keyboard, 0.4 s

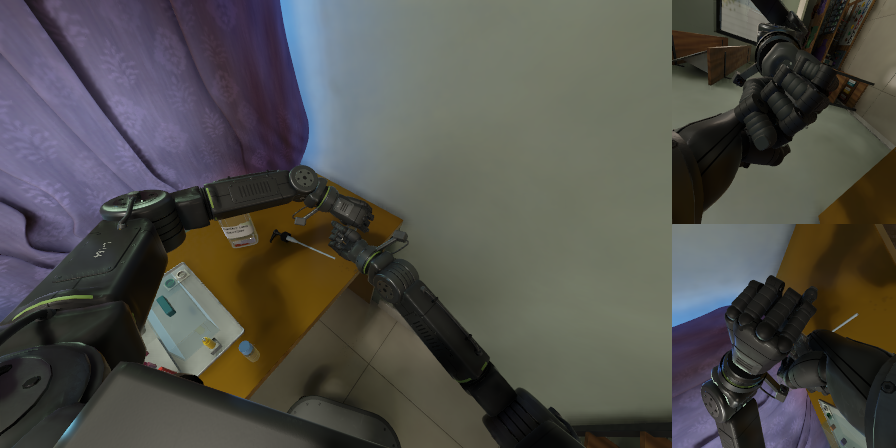R -15 425 379, -78 -44 45, -7 77 64, 0, tips 18 54 89, 18 33 59, 5 31 56, -7 28 52, -20 32 45. L 76 477 404, 53 81 24, -72 28 64, 0, tips 17 -53 89, 15 -33 55, 4 -31 52, -8 -34 55, -18 -33 50. Base. Head 14 49. Camera 1397, 0 75 66, 100 0 0

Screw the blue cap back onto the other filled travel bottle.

R> d3 r5 s3 i4 q2 j5 L> d2 r1 s1 e1 l1 index 2 -1 3 middle 0 0 3
